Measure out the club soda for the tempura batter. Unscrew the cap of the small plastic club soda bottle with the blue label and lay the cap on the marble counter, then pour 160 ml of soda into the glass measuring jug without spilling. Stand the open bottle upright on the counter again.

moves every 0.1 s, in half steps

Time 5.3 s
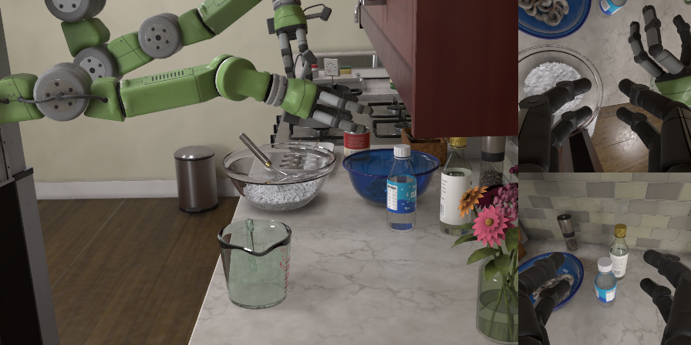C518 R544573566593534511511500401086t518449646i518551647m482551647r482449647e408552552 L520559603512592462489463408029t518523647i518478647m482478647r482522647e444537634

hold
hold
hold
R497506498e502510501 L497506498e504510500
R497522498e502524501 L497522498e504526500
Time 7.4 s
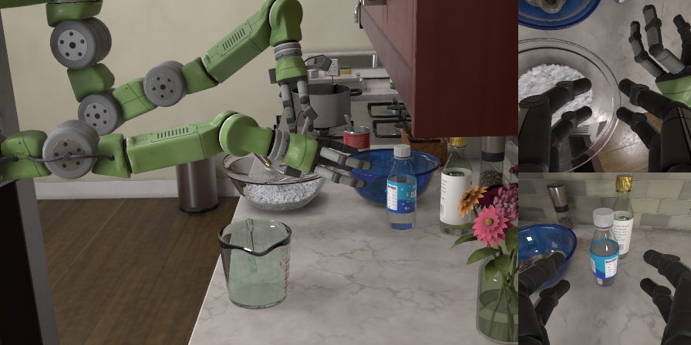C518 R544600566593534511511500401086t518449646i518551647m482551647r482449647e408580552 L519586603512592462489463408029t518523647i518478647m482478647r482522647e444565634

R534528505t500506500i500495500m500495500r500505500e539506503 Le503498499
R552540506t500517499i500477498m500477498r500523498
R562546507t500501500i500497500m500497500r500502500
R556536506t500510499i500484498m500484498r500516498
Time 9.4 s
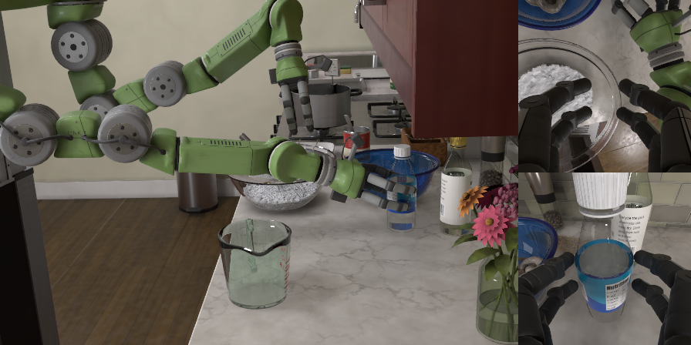C518 R567615569593534510511500401062t518461646i518539646m482539646r482460646e433574555 L519586603512592462489463408029t518523647i518478647m482478647r482522647e443565634

Rt500505500i500495500m500495500r500505500
Rt500504500i500495500m500495500r500505500
Rt500505500i500495500m500495500r500505500
Rt500499500i500500501m500495500r500505500
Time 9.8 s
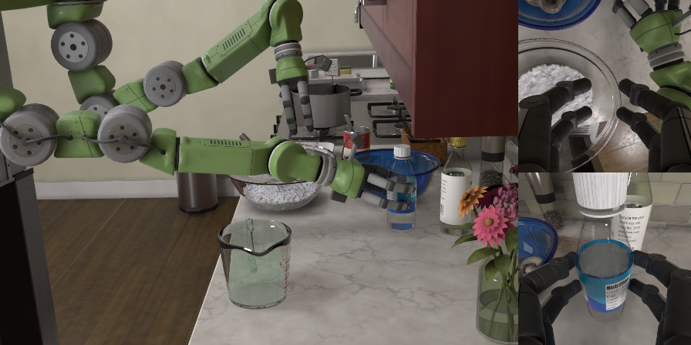C518 R567615569593534510511500401053t518466646i518535646m482535646r482465646e433574555 L519587603512592462489463408029t518523647i518478647m482478647r482522647e443565634

Rt500505499i500491499m500492499r500509499
Rt500513497i500481496m500482496r500518496
Rt500519496i500474493m500474493r500525493
Rt500517496r500525493
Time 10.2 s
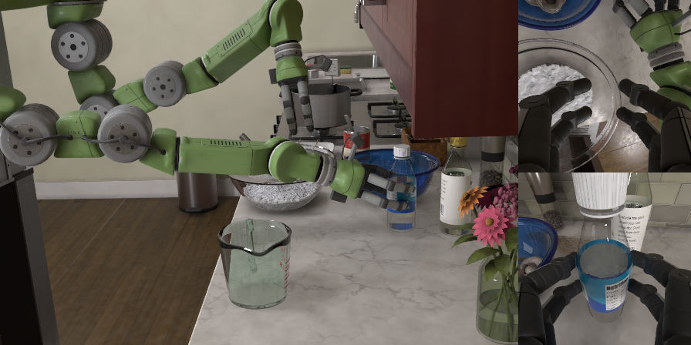C518 R567615569593534510511500401048t518468646i518532646m482532646r482468646e433574555 L519587603512592462489463408029t518523647i518478647m482478647r482522647e443565634

hold
hold
Rm500479494
hold
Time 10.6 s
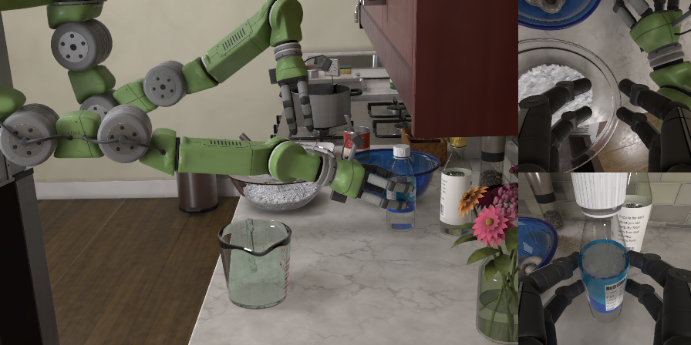C518 R567615569593534510511500401043t518470646i518529646m482529646r482470646e433574555 L519586603512592462489463408029t518523647i518478647m482478647r482522647e443565634

hold
R496496500
R494494499
hold
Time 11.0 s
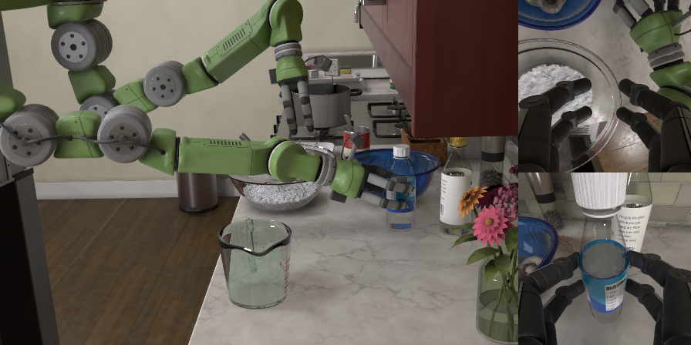C518 R566615569593534510511500401043t518470646i518529646m482529646r482470646e433574555 L520587603512592462489463408029t518523647i518478647m482478647r482522647e443565634

hold
R494482499e497506498 L495490481502506497500
R488468498e486518497 L495482463501512494500
R473458487497498498500e468536491 L496476445502518492500
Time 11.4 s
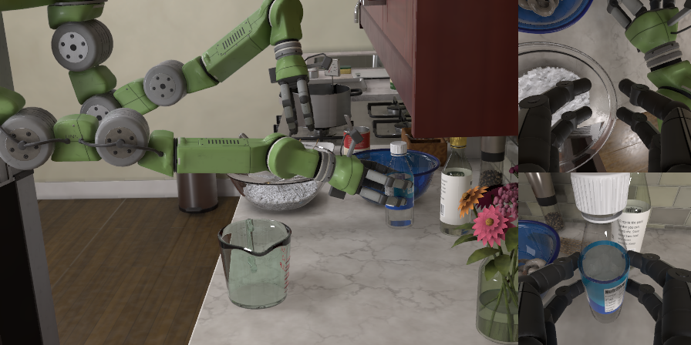C518 R566612569593534510511500401041t518471646i518528646m482529646r482470646e431576554 L520585599512592462484464408029t518523647i518478647m482478647r482522647e444564633

R456454476492496498500e453546485 L495472431503524490500
R433464460487494495500 L495468422504526489500
R417476447479494493500 L495466419504526489500
R411484442476492494500 L495466419502526488500
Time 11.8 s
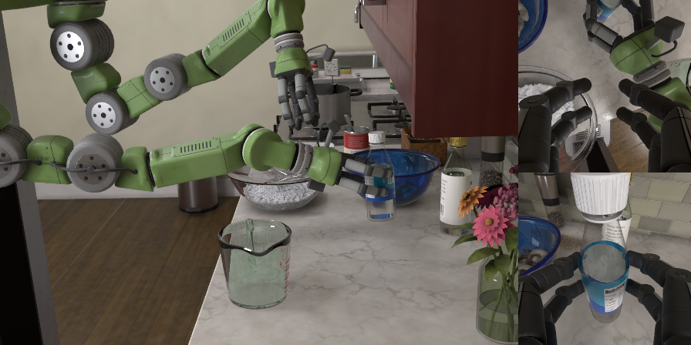C518 R553606561594533510514489402041t518471646i518528646m482529646r482470646e416588550 L519579583512592463465469412029t518523647i518478647m482478647r482522647e447559625

R411482442477492492500 L496466420502528488500
R411486442475492491500 L498468421502528488500
R415486443476492494500 L497468423502526488500
R429486451480494496500 L496472434501522489500
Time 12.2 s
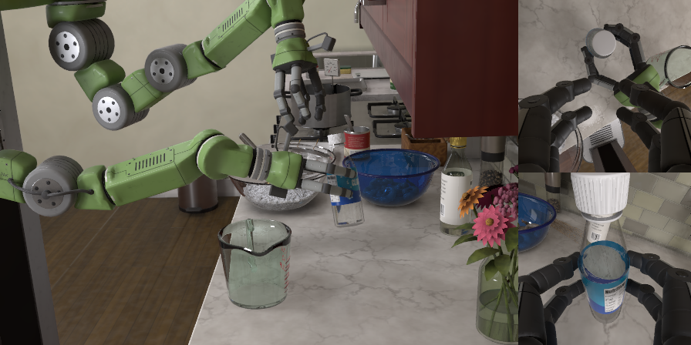C518 R533602548595530510519471406041t518471646i518528646m482529646r482470646e397596545 L519572565512592462444475421029t518523647i518478647m482478647r482522647e450552616

R443488462484496496500 L497478448502518492500
R456492471487496495500 L498482462501514494500
R468494480490496497500 L498486474500510496500
R483494490 L498492487499504497500
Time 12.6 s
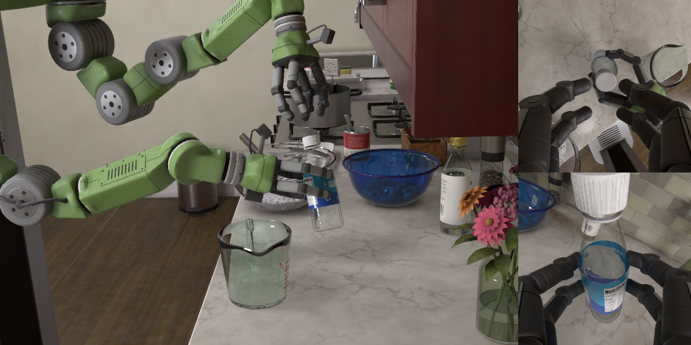C518 R523601542595529510521461410041t518471646i518528646m482529646r482470646e388599544 L519568555512592463435479427029t518523647i518478647m482478647r482522647e452548610

R492496498498500499500
hold
hold
hold
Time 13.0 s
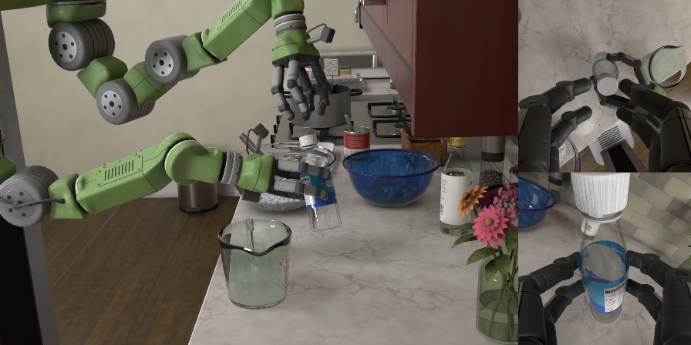C518 R523601541595529510521460411041t518471646i518528646m482529646r482470646e388599544 L519568555512592462434479428029t518523647i518478647m482478647r482522647e452548610

hold
R499500502
L498500503
hold
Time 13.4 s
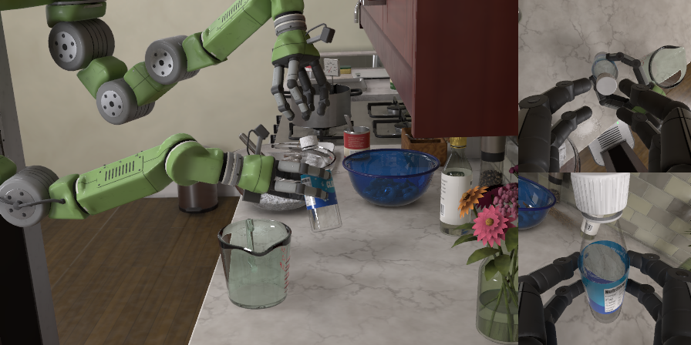C518 R523601541595529510521461411041t518471646i518528646m482529646r482470646e388599544 L519568555512592462434479428029t518523647i518478647m482478647r482522647e452548610

L496498503
hold
hold
L497506498501512494500
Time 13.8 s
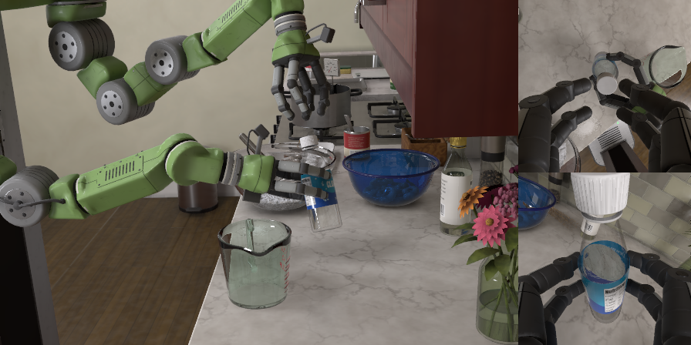C518 R523601541595529510521461411041t518471646i518528646m482529646r482470646e388599544 L519568555512592462434479428029t518523647i518478647m482478647r482522647e452548610

L497516494505524487500
L495524488506534481500
L495530484507540479500
L498538483506530485500
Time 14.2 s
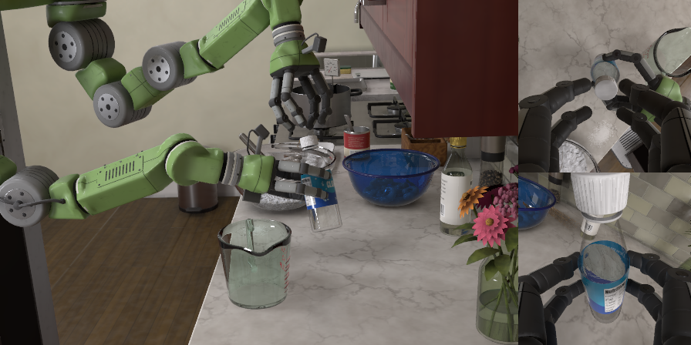C518 R523601541595529510521461411041t518471646i518528646m482529646r482470646e388599544 L519573553515592463417491445029t518523647i518478647m482478647r482522647e450552609

L500538484502516492500
L500522491
hold
L497502501
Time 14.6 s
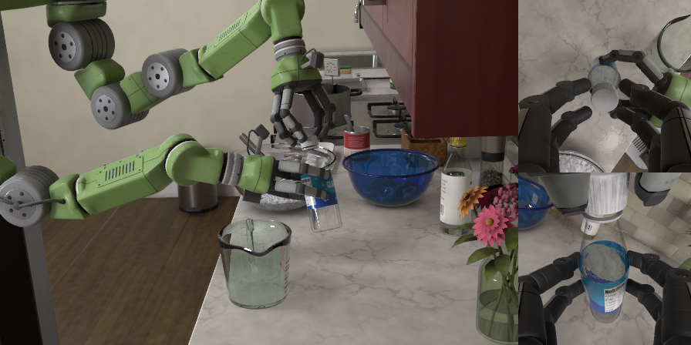C518 R523601541595529510521461411041t518471646i518528646m482529646r482470646e388599544 L520579550515592463413495451029t518523647i518478647m482478647r482522647e450555608

R497496501 L497508498501500498500
hold
hold
hold
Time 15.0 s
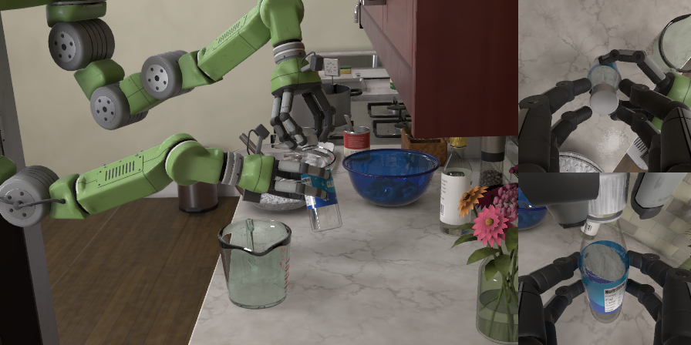C518 R523601541595529510521461411041t518471646i518528646m482529646r482470646e388599544 L520580550516592463413496451029t518523647i518478647m482478647r482522647e449556608

hold
Lt500494500i500505500m500505500r500495500
hold
Lt500494500i500505500m500505500r500495500
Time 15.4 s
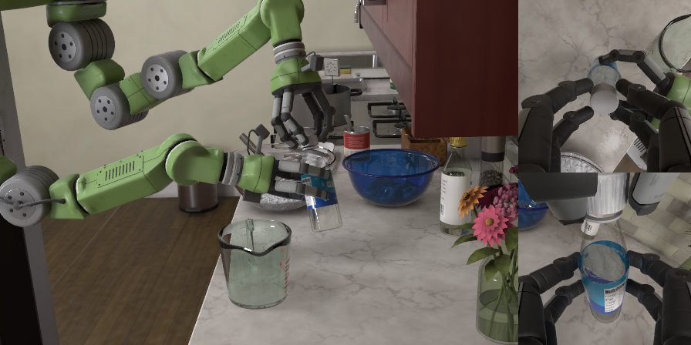C518 R523601541595529510521461411041t518471646i518528646m482529646r482470646e388599544 L520580550516592463413496451024t518519647i518480647m482480647r482520647e449556608

Lt500494500i500505500m500505500r500495500
Lt500494500i500505500m500505500r500495500
Lt500494500i500505500m500505500r500495500
Lt500500499i500500499m500505500r500495500
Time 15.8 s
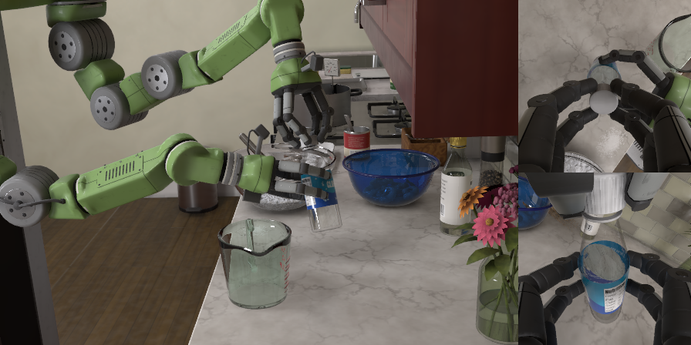C518 R523601541595529510521461411041t518471646i518528646m482529646r482470646e388599544 L520580550516592463413496451013t518513648i518484647m482486647r482514647e449556608

Li500500499m500505500r500495500
Lm500506500r500495500
Lm500506500r500494500
Lm500507499r500494499
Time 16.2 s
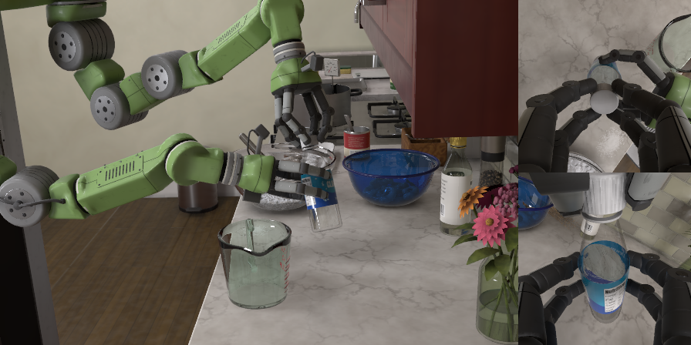C518 R523601541595529510521460411041t518471646i518528646m482529646r482470646e388599544 L520580550516592463413496451015t518515647i518484647m482490648r482509648e449556608

Lt500493498i500509497m500511495r500490496
Lt500487494i500518492m500519489r500482490
Lt500487494i500518492r500482489
L497498501t500487495i500517493m500518491r500482491
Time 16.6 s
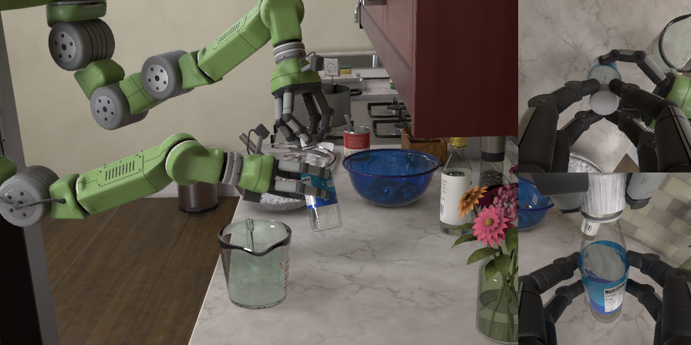C518 R523601541595528510521461411041t518471646i518528646m482529646r482470646e388599544 L520580550516592463413496451009t519511645i518487645m482493646r482506646e449556608

hold
hold
Lt499489495
hold
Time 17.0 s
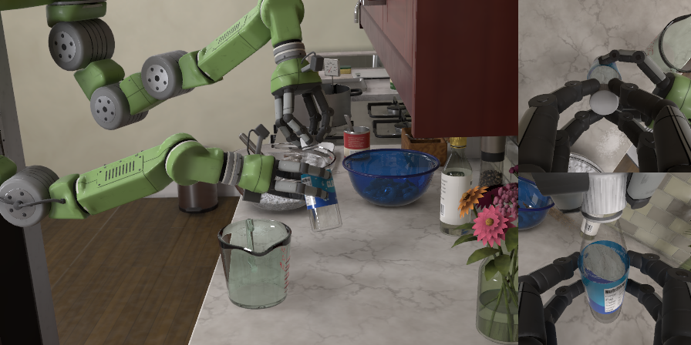C518 R523601541595529510521461411041t518471646i518528646m482529646r482470646e388599544 L520580550516592463413496451008t519511646i518487645m482493646r482506646e449556608

R497498501 L497498501498490503500
L497498501494474510500
L496498503492454518500
L498498503490436526500i500517493m500518491
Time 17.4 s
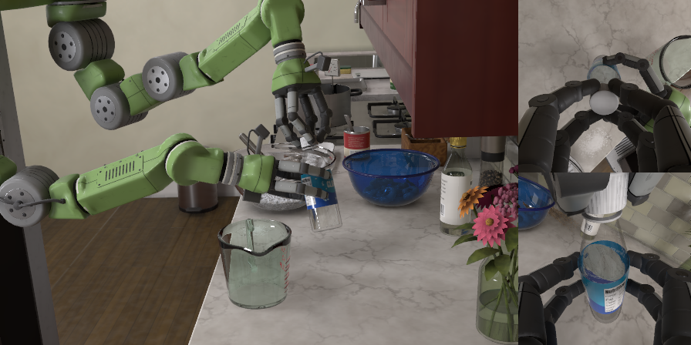C518 R523601541595529510521461411041t518471646i518528646m482529646r482470646e388599544 L520580550516592463425487436008t519511646i518487645m482493646r482506646e450557608

L499496502488424530500
L496496503486416533500
L496496503485410535500t499487494i500519491m500521489r500480489
L496498503484408537500t499485493i500522490m500523488r500478488
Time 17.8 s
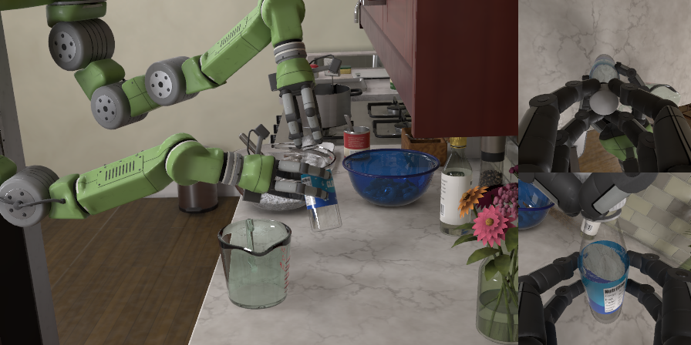C518 R523601541595529510521460411041t518471646i518528646m482529646r482470646e388599544 L520580550516592463491464407007t519511646i518488645m482493646r482506646e451559607

L496496503484408537500t499484492i500524488m500525486r500475486
L496498503484408537500
L497498501485408535500t499484492m500525486
L496496503485408535500
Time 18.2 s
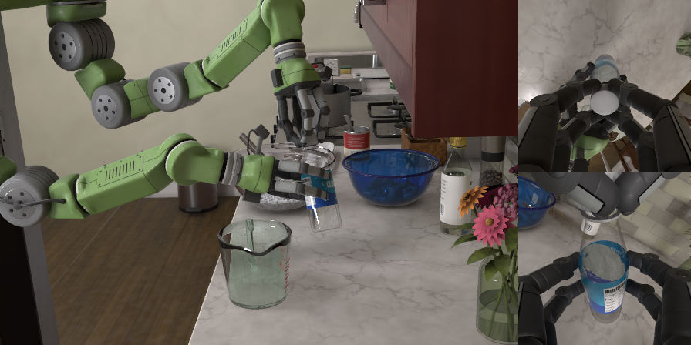C518 R523601541595529510521460411041t518471646i518528646m482529646r482470646e388599544 L520580550516592463562462431006t519510646i518488645m482494646r482506646e452562606

L496496503484410537500
L498496503484410537500
L498496503484408537500
L496496503484408537500
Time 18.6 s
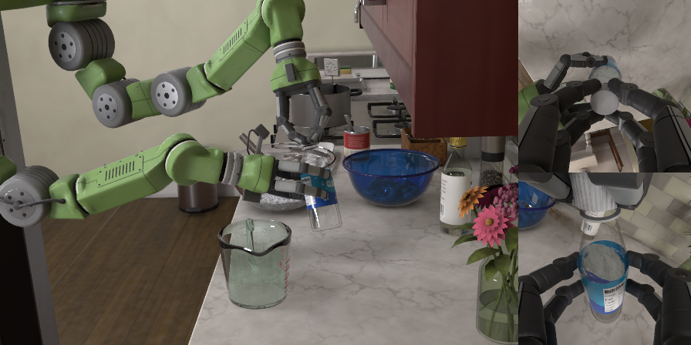C518 R523601541595528510521460411041t518471646i518528646m482529646r482470646e388599544 L520580550516591463596477485006t520510646i518488645m482494646r482506646e454565606

Ri500482495 L496496503484408537500
L496496503486410538500
L496496503486410538500e506500497
L496496503485408535500
